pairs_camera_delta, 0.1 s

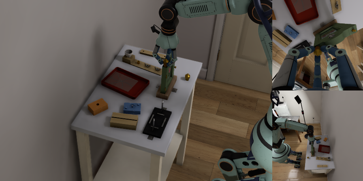R 126 -125 1778, -2 74 67, 99 -9 13, 20, tips 0 -18 146, 16 9 146, -16 9 146. Base. Camera 1315, 1 -74 -68

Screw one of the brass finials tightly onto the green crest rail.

position x=+0 y=+0 z=+0 rotation rx=+0.1 ry=+13.8 rz=+12.3 grip=-15 thumb thumb_x=+0 thumb_y=+4 thumb_z=-1 index index_x=-5 index_y=-1 index_z=-2 middle middle_x=+4 middle_y=-3 middle_z=-2 | base forward=+0 left=+0 turn_left=+0.0
